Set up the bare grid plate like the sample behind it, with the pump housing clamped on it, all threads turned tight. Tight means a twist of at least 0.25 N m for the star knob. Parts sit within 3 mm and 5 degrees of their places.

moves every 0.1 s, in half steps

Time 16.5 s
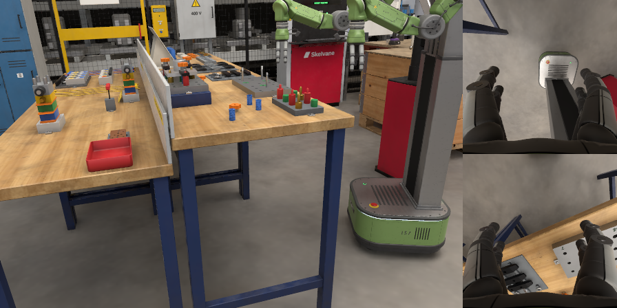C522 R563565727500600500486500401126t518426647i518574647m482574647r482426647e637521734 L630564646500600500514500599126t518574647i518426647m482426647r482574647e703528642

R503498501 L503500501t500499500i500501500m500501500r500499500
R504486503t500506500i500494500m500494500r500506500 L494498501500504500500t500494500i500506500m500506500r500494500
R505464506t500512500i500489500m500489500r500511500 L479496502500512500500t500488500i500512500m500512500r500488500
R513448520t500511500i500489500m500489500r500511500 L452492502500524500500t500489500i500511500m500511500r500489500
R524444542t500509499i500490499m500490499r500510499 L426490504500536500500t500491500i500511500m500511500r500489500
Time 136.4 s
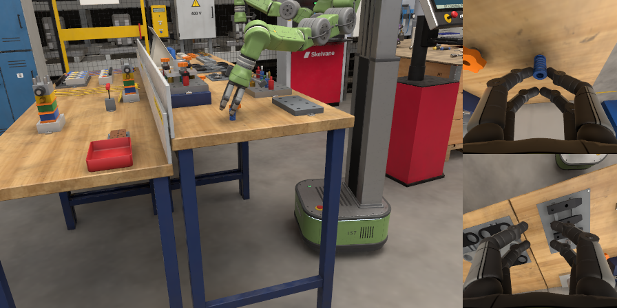C522 R511543791500600500502500400036t518474646i518526647m482526647r482474647e578506761 L494580545459591499502500400017t519516646i518483646m482492643r482508644e576525599

L503454510i500509497
L505438527501496497500
L508434550501490497500t500493498i500510497m500501500r500499500
L508448581501484497500t500491497i500512496m500503499r500497499
L511466605503480496500t500490496i500514495m500505498r500495498
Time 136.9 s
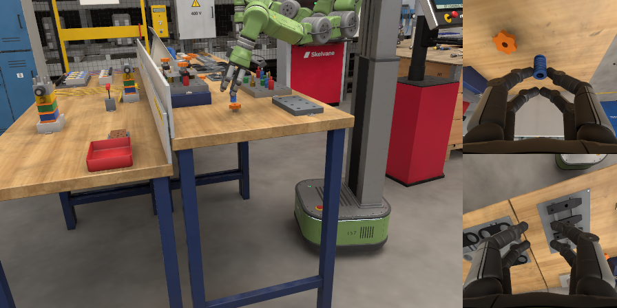C522 R511543791500600500502500400036t518474646i518526647m482526647r482474647e578506761 L495567558460592495511500401016t519516647i518483646m482493643r482507643e579524606

L512480620503476496500t500489495i500516494m500506497r500494497
L513484622502476495500t500488495i500518493m500507497r500492497
L514486623502476495500t500487495i500520492m500509496r500491496
L513488622503474496500
L514488623503474496500
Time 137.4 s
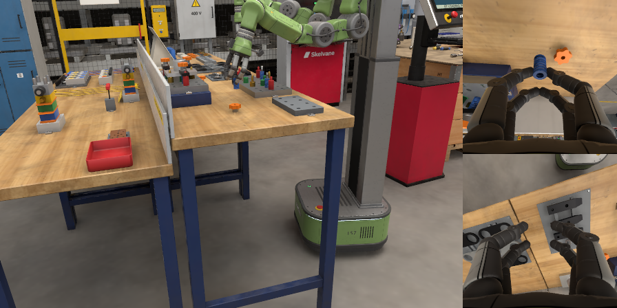C522 R511544792500600500502500400036t518474646i518526647m482526647r482474647e578506761 L499563589465593487534500406015t519515646i518484646m482494643r482505643e587529626

L513486622503476496500m500508496
L514486623502476499500
L514488623502474499500
L514488623501474497500
L514486623501476497500
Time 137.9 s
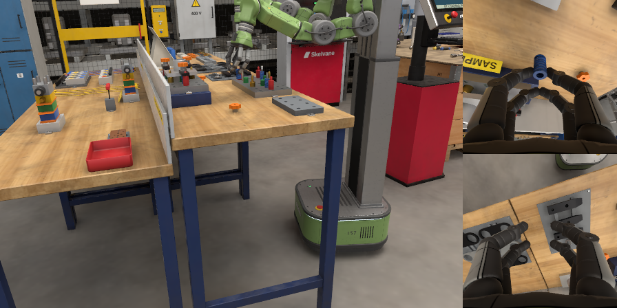C522 R511544792500600500502500400036t518474646i518526647m482526647r482474647e578506761 L502559622470593480555499416015t519515646i518484646m482494643r482505643e592528639

L515488622500476500500
L515488622500474500500
L515486622500474500500
L515486621500476500500
L515488622498476501500
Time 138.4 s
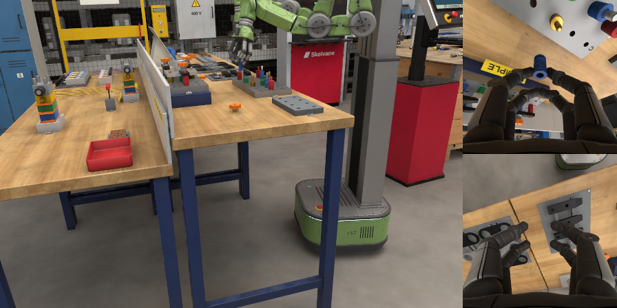C522 R511544792500600500502500400036t518474646i518526647m482526647r482474647e578506761 L505556654475593472573499431015t519515646i518484646m482494643r482505643e592523651

L515486621499476503500
L516486620499476503500
L517486617499476503500
L514492607499478503500
L512498588501480502500
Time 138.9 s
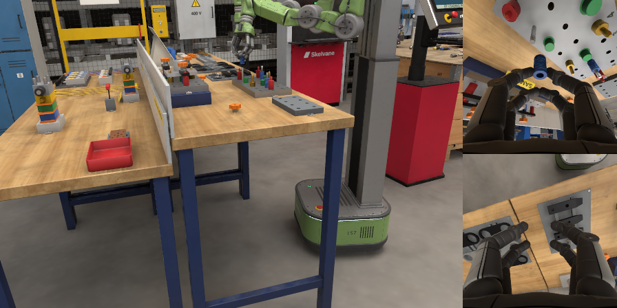C522 R511544792500600500502500400036t518474646i518526647m482526647r482474647e578506761 L509553685480591465586499448015t519515646i518484646m482494643r482505643e586513665

L509508552501488502500
L506516515
L504516498t500488495i500516494m500505498r500495497
L503510496t500492497i500510497m500499500r500501500
Lt500494498i500508498m500498501r500502501
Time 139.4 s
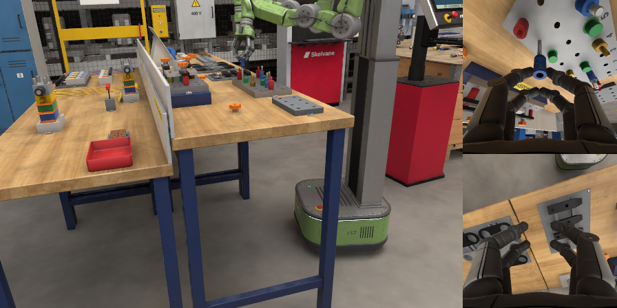C522 R511544791500600500502500400036t518474646i518526647m482526647r482474647e578506761 L509557690480591464587500451016t519515646i518483647m482493643r482507643e585513669

L502502499
Li500509497
L502500499
hold
hold
hold
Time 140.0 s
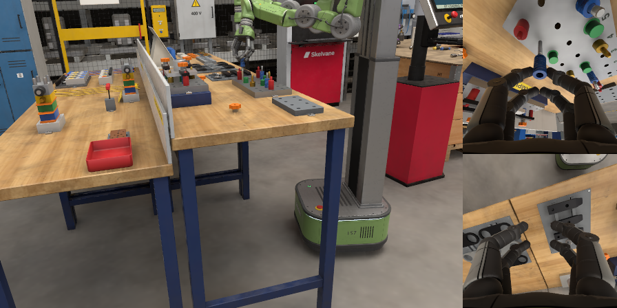C522 R511544792500600500502500400036t518474646i518526647m482526647r482474647e578506761 L509557690480591464587500451017t519516647i518483647m482492644r482508644e585513669

hold
hold
L503500496
L504500494
hold
hold
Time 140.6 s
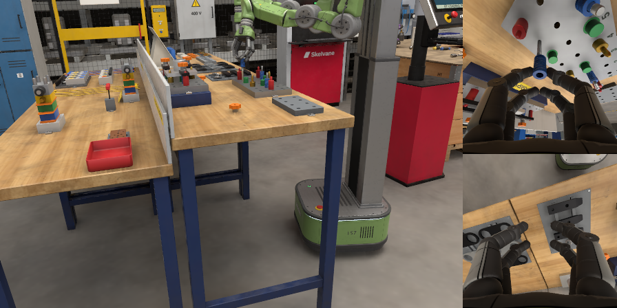C522 R511544792500600500502500400036t518474646i518526647m482526647r482474647e578506761 L509557689480591464587500451017t519516647i518483647m482492644r482508644e585513669

hold
L501498497
L500500496
L499502494
L499504494
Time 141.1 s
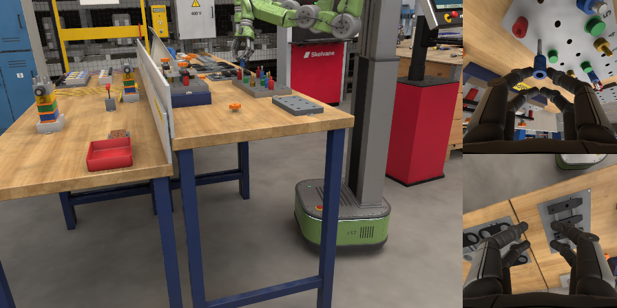C522 R511544792500600500502500400036t518474646i518526647m482526647r482474647e578506761 L509558689480591464587500451017t519516647i518483647m482492644r482508644e585513668

L501506493
L502506495
L504506498
L502508499
hold
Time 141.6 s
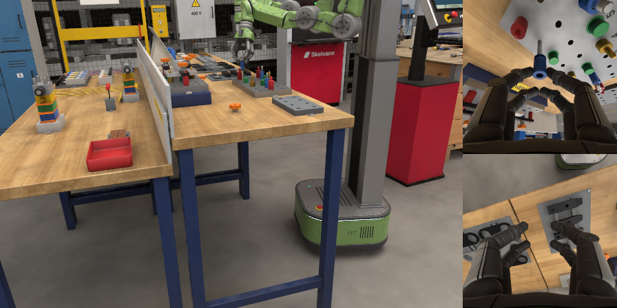C522 R511544792500600500502500400036t518474646i518526647m482526647r482474647e578506761 L509560688480591464587500451017t519516647i518483647m482492644r482508644e585515668

L503502496
hold
hold
hold
L502514499
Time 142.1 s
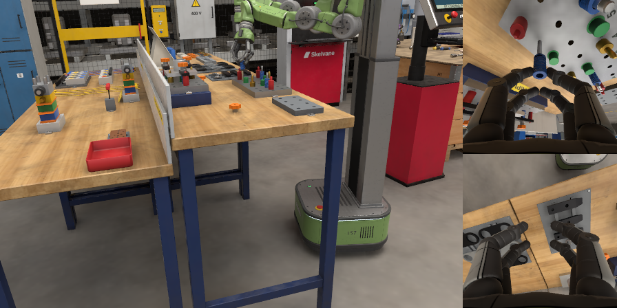C522 R511544792500600500502500400036t518474646i518526647m482526647r482474647e578506761 L509560688480591464587500451017t519516647i518483647m482492644r482508644e585515668

L502530499
L504538498
L504540498
L503540496
L503538496t500496499i500507498
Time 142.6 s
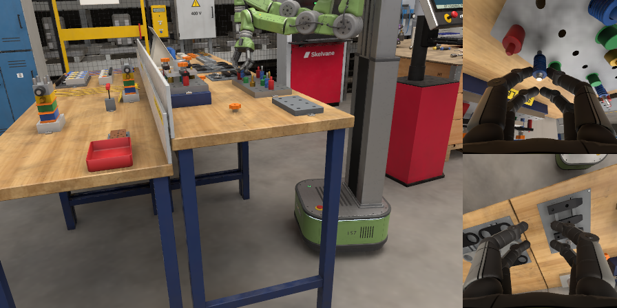C522 R511544792500600500502500400036t518474646i518526647m482526647r482474647e578506761 L509571688481591464587500451016t519515647i518483647m482492644r482508644e585519668

L504530498t500499499i500503499
L504520498t500501500i500499500
L503508496t500501500i500499500m500498500r500502500
Lt500502500i500498500m500497500r500503500
L502500499t500503500i500498500m500496500r500504500
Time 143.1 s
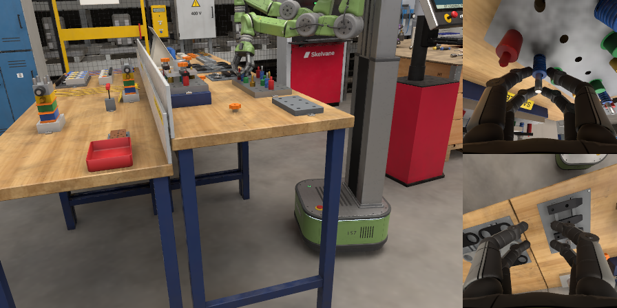C522 R511544792500600500502500400036t518474646i518526647m482526647r482474647e578506761 L509575688480591464587500451021t519518647i518481647m482490644r482510644e586522668

Lt500506500i500495500m500492501r500508501
Lt500506500i500495500m500489502r500512502
Lm500490502r500511502
Lm500493502r500508502
Lm500496501
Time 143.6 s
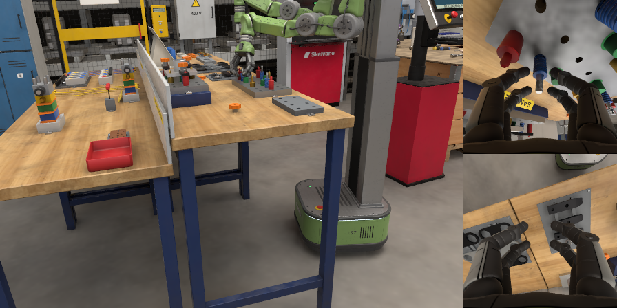C522 R511544792500600500502500400036t518474646i518526647m482526647r482474647e578506761 L509575688480591464587500451032t519524647i518476647m482478646r482523646e586521668

L503496496m500497501
L503478496r500501500
L504458498r500501500
L502436499
L502426499
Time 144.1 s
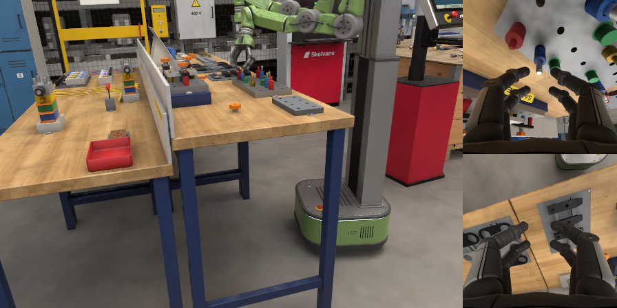C522 R511544792500600500502500400036t518474646i518526647m482526647r482474647e578506761 L509565688480591464587500451033t519524647i518476647m482476647r482524647e586518668

L503436496
L503452496
L503476496
L501490497
hold
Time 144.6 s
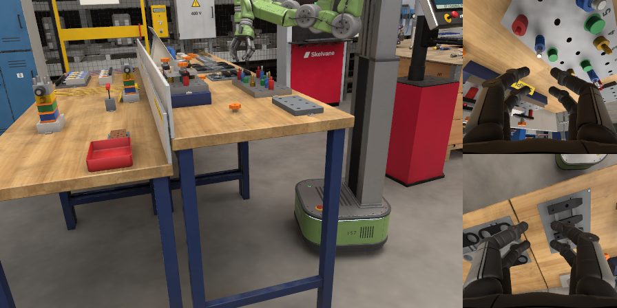C522 R511544792500600500502500400036t518474646i518526647m482526647r482474647e578506761 L509557688480591464587500451033t519524647i518476647m482476647r482524647e585513668

hold
B501500501
B504495508
B511488521
B519479536
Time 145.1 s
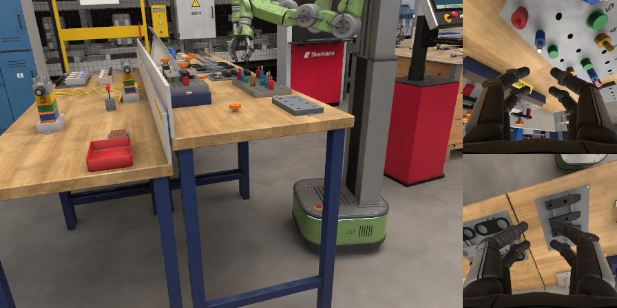C522 R505543789500600500507500400036t518474646i518526647m482526647r482474647e574506762 L507556685481591464589500455033t519524647i518476647m482476647r482524647e583513669

L496502505 B527471548
B533465559
B537461568
B540458573
B541458574
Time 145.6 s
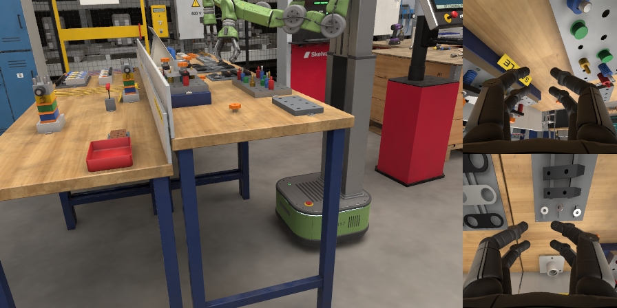C522 R464544773500600500530500405036t518474646i518526647m482526647r482474647e541506762 L491557673491591460597500477033t519524647i518476647m482476647r482524647e571513674

B540459572
B536463566
B531467558
B525473547
B518480534
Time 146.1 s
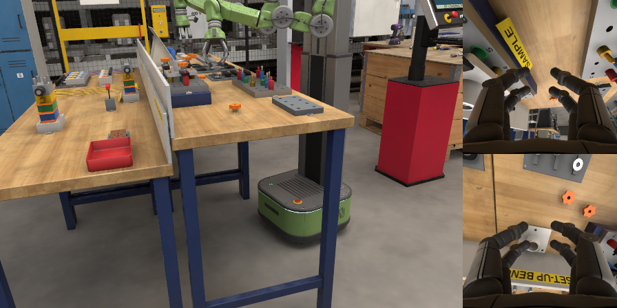C522 R433544749501600500550500413036t518474646i518526647m482526647r482474647e509506755 L480557657500591459600499499033t519524647i518476647m482476647r482524647e558513676

B510489519
hold
hold
hold
hold
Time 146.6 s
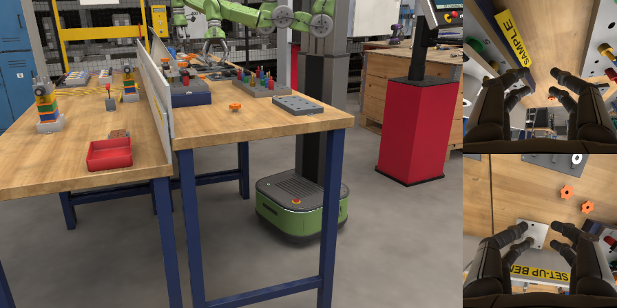C522 R432543746500600500552500414036t518474646i518526647m482526647r482474647e504506753 L481556655500591459600500501033t519524647i518476647m482476647r482524647e556513676

hold
hold
hold
hold
hold
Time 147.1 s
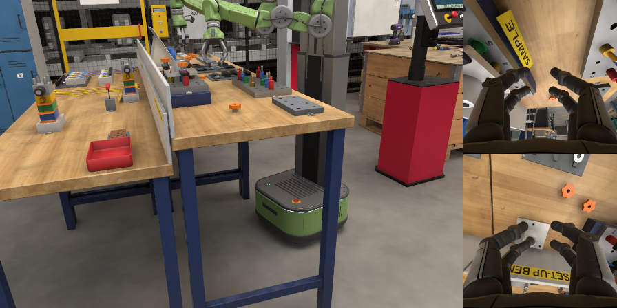C522 R431544747500600500551500414036t518474646i518526647m482526647r482474647e504506753 L480557656501591459600500501033t519524647i518476647m482476647r482524647e556513676

hold
R486514498t500495500i500505500m500505500r500495500 L511488486502504499500t500502500i500498500m500498500r500502500
R463532494t500490500i500510500m500510500r500490500 L519478468504510495500
R442552492 L537478436509520491500
R427566488i500506500m500506500r500494500 L556484408512528489500
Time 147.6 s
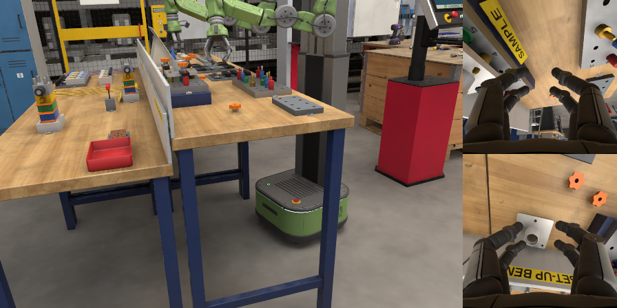C522 R422552746501600500552499414053t518465646i518534647m482534647r482466647e497510752 L486553646500593463599496490036t519526647i518474647m482474647r482526647e560512672

R420570489 L567486394514532488500
R425566489500500504500 L570484390514534488500
R446546492 L568486391514534488500
R469528496 L568486391514534488500
R484514499e487490497 L568486391515534490500e508514451
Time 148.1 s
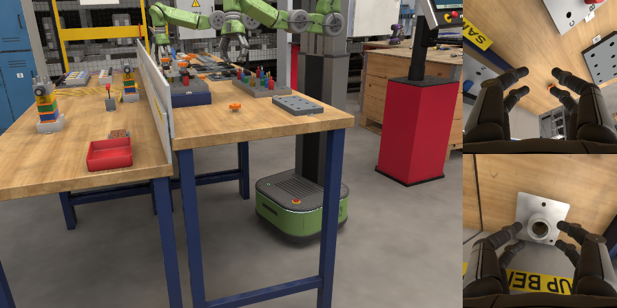C522 R406566744501600500552500414055t518464646i518535647m482535647r482464647e483515751 L503550618500597477590490458036t519526647i518474647m482474647r482526647e569518661

R493508499 L568484391514536493500
R496502497 L568486391512536494500
R499500498 L568486391512536494500
R500500500 L568486391512536494500
R502500499 L566486392513536495500
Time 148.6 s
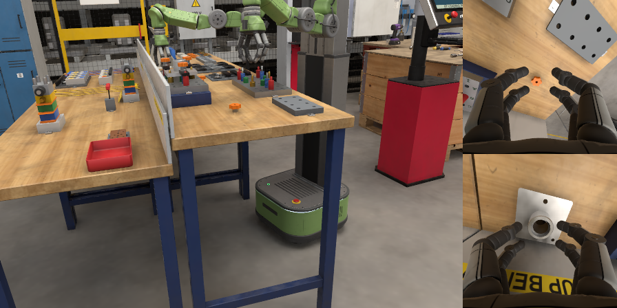C522 R405567743500600500551500414056t518464646i518536647m482536647r482464647e482513751 L521546589500600491571494430036t519526647i518474647m482474647r482526647e572516646

L565486395514534497500
L562486401513532498500e505460430
Re496504500 L548490424508526498500e503464445
L534492447504518500500
L519498475
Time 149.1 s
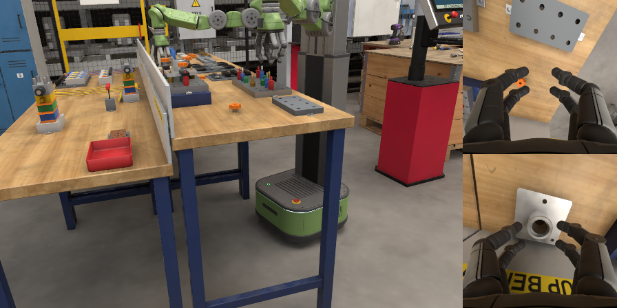C522 R405567743500600500551500414056t518464646i518536647m482536647r482464647e482514751 L533544568500600501552501415036t519526647i518474647m482474647r482526647e573507629

L506494495498502501500
hold
L500498504
hold
hold
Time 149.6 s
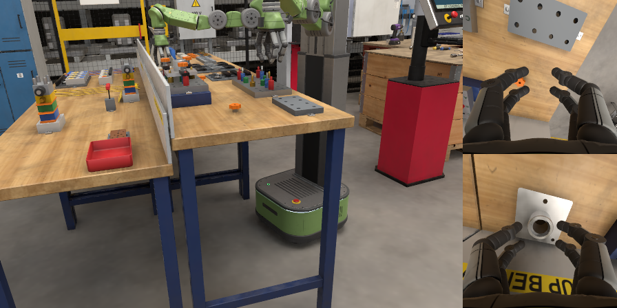C522 R405567743500600500551500414056t518464646i518536647m482536647r482464647e482514751 L533544568499600500552500415036t519526647i518474647m482474647r482526647e573507629

L501500502
hold
hold
hold
R503514501 L501500502
R500530500
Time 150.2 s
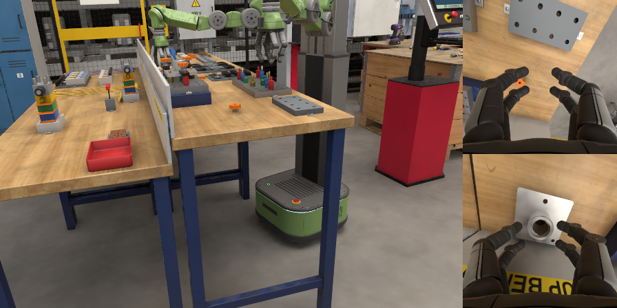C522 R405569743500600500552500414056t518464646i518536647m482536647r482464647e482515751 L533544568499600500552500415036t519526647i518474647m482474647r482526647e573507629

R501540497
R502540499t500503500i500497500m500497500r500503500
R503540501t500508500i500491500m500491500r500509500
R503534501t500512500i500488500m500488500r500512500
R503518501t500504500i500494499m500494499r500506499 L504498503
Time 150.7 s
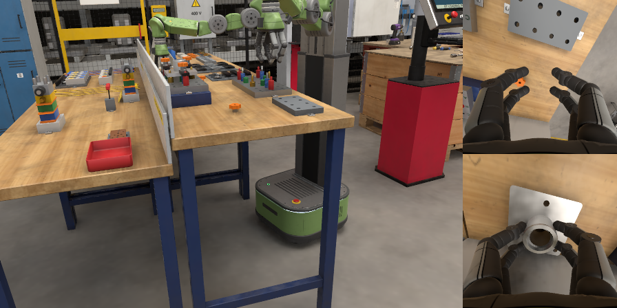C522 R405579743500600500551500414041t518472647i518528647m482528647r482472647e482519751 L533544568499600500552500415036t519526647i518474647m482474647r482526647e573507629

Rt500514496i500479493m500479493r500520493
R503502501t500525490i500463484m500464484r500536484
Rt500529488i500460481m500460481r500540481
Rt500529487i500459480m500460480r500541480
Rt499530486i500457478m500458478r500542478
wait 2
R503484501
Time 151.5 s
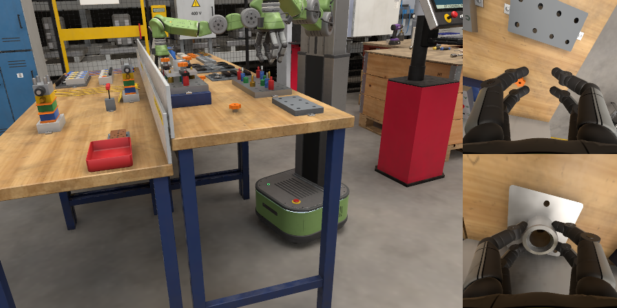C522 R405579743500600500552500414036t519474645i518526646m482526646r482475646e482520751 L533544568499600500552500415036t519526647i518474647m482474647r482526647e573507629

R503468501
R500450500
R503442501
R504442500
R504452500
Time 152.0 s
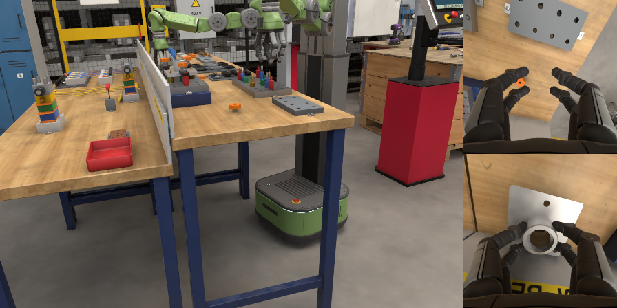C522 R405570743500600500552500414036t519474645i518526646m482526646r482475646e482516751 L533544568500600500552500415036t519526647i518474647m482474647r482526647e573507629

R503472501
R503488501
hold
hold
hold
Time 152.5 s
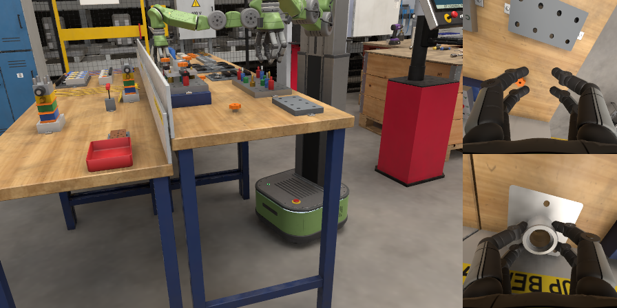C522 R404567743500600500551500414036t519474645i518526646m482526646r482475646e481514751 L532544568500600500552500415036t519526647i518474647m482474647r482526647e573507629

hold
R506490499
hold
hold
hold
B498502498
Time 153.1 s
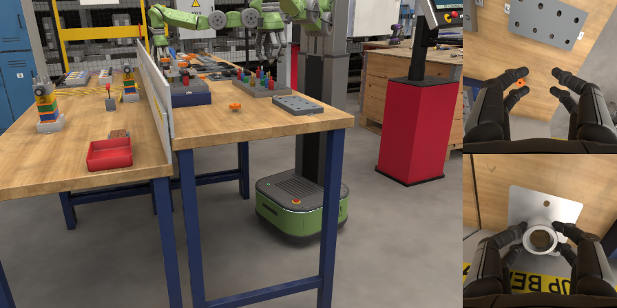C522 R405567743500600500551500414036t519474645i518526646m482526646r482475646e482514751 L533544568500600500552500415036t519526647i518474647m482474647r482526647e573507629

B491507494
B481514487
B471522480
B462529473
B456534469
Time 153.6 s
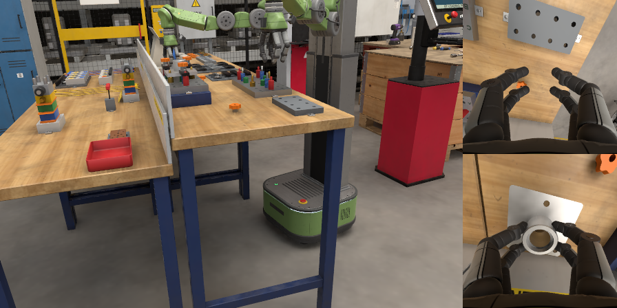C522 R419567752500600500547500412036t519474645i518526646m482526646r482475646e498515755 L537544570500600500547500412036t519526647i518474647m482474647r482526647e583507629

B451538466
B450541464
B450541464
B452539465
B455535468
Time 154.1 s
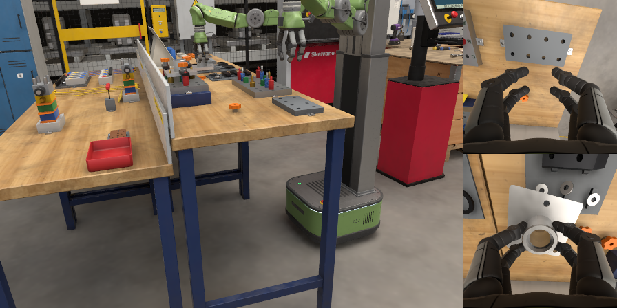C522 R459567768500600500535500406036t519474645i518526646m482526646r482475646e535514762 L552544573499600500535500406036t519526647i518474647m482474647r482526647e603507625

B460531471
B468525477
B476518483
B486510490
hold
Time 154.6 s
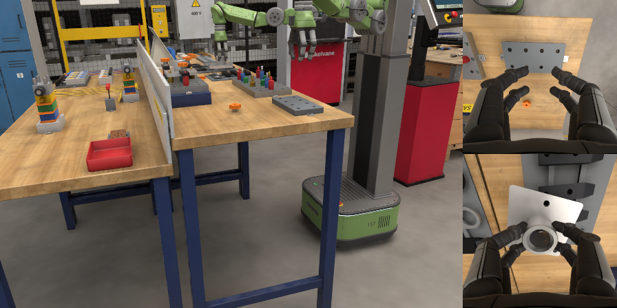C522 R483566776499600500527500404036t519474645i518526646m482526646r482475646e558514763 L561544574499600500528501404036t519526647i518474647m482474647r482526647e614507622

hold
hold
hold
hold
hold
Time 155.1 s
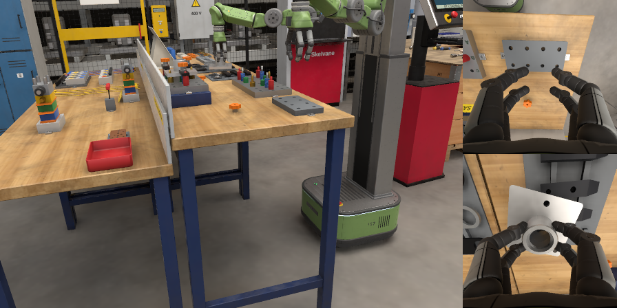C522 R481567777500600500527500404036t519474645i518526646m482526646r482475646e558514764 L559544574500600500528500404036t519526647i518474647m482474647r482526647e615507623

hold
hold
hold
hold
R506472495
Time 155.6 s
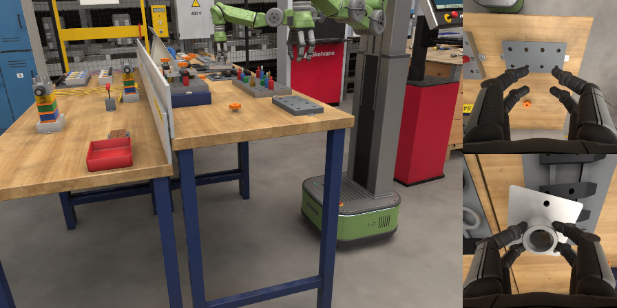C522 R482567776500600500527500404036t519474645i518526646m482526646r482475646e558514764 L559544574500600500528500404036t519526647i518474647m482474647r482526647e615507622

R513452482i501457478m501458478r501542479
R527452452500496500500i501457478m501458478r501542479
R541466423500494500500i501457478m501458479r501542479
R547474404500494500500i501457478m501458479r501542479
R548480397500492500500i501457478m501458478r501541479
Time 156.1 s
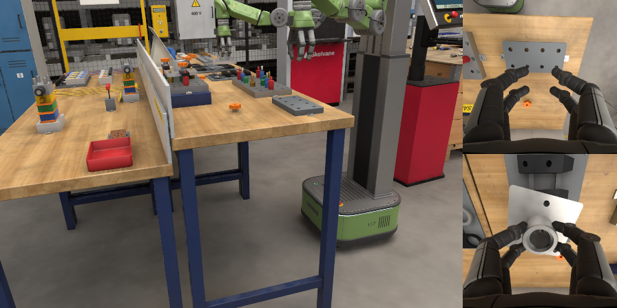C522 R489559762499600500530500405036t519474645i518526646m482526646r482475646e564515757 L560544574500600500528500404036t519526647i518474647m482474647r482526647e615507622

R549484394499492498500i501457478m501458478r501541479
R548484397499492498500i501457477m501458478r501541479
R548484397499492498500i501457477m501458478r501541479
R551484398499492498500i501457477m501458478r501541479
R551484398499492498500i501457478m501458478r501541479
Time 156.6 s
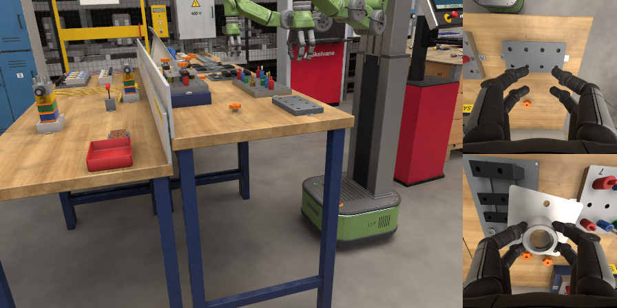C522 R501556735499600500537501407036t519474645i518526646m482526646r482475646e575517745 L559544574500600500528500404036t519526647i518474647m482474647r482526647e615507622

R550484396499492498500i501457478m501458478r501542479
R548484397499494498500i501457477m501458478r501541479
R548484397499494498500i501457477m501458478r501541479
R549484398500492500500i501457477m501458478r501541479
R549484398500492500500i501457477m502458478r502541479
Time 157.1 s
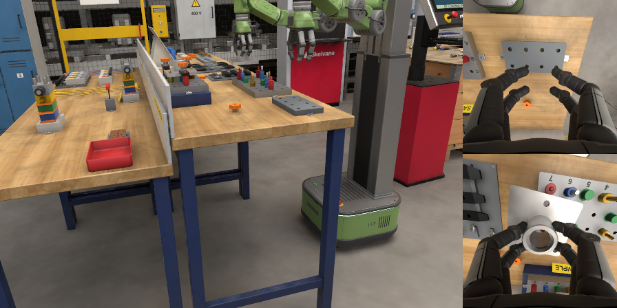C522 R514553707500600501543501410036t519474645i518526646m482526646r482475646e581517734 L559544574500600500528500404036t519526647i518474647m482474647r482526647e615507622

R550482400497492499500i502457477m502458478r502541479
R550482400497492499500i502457477m502458478r502541479
R548482401498492501500i502457477m502458478r502541479
R546488405500492500500i502457477m502458478r502541479
R537504423499494498500i502457477m502458478r502541479
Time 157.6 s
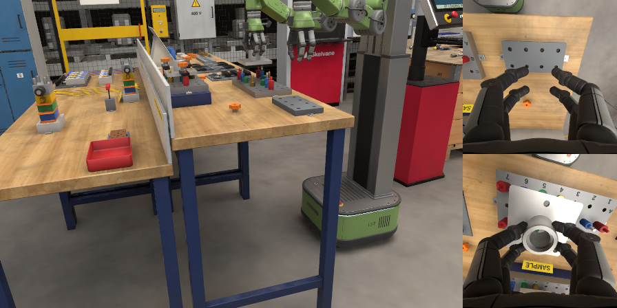C522 R526550680500600501550501413036t519474645i518526646m482526646r482475646e585515722 L560544574500600500528500404036t519526647i518474647m482474647r482526647e615507622

R528522445i502457477m502458478r502541479
R516528474i502457477m502458478r502541479
R506522495i502457477m502458478r502541479
R503512505498498501500i502457477m502458478r502541479
R501506506i502457477m502458478r502541479
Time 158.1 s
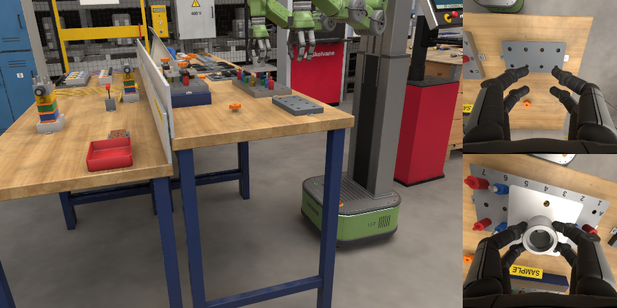C522 R530557671500600500551500414036t519474645i518526646m482526646r482475646e586521718 L559544574500600500528500404036t519526647i518474647m482474647r482526647e615507622

R502500504i502457477m502458478r502541479
Ri502457477m502458478r502541479
R504496503i502457477m502458478r502541479
R502496504i502457477m502458478r502541479
Ri502457477m502458478r502541479
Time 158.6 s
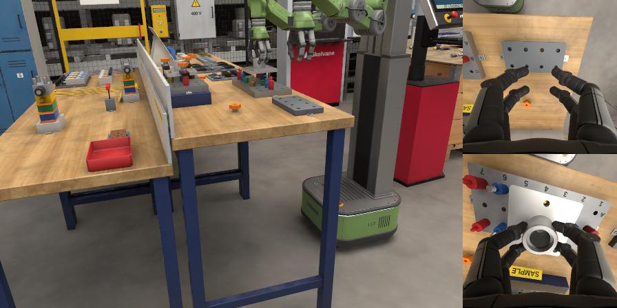C522 R530559671500600500552500414036t519474645i518526646m482526646r482475646e586522718 L560544574499600500528500404036t519526647i518474647m482474647r482526647e615507622

Ri502457477m502458478r502541479
Ri502457477m502458478r502541479
Ri502457477m502458478r502541479
Ri502457477m502458478r502541479
Ri502457477m502458478r502541479
R502494504i502457477m502458478r502541479
R501494506i502457477m502458478r502541479
Ri502457477m502458478r502541479
R502494504i502457477m502458478r502541479
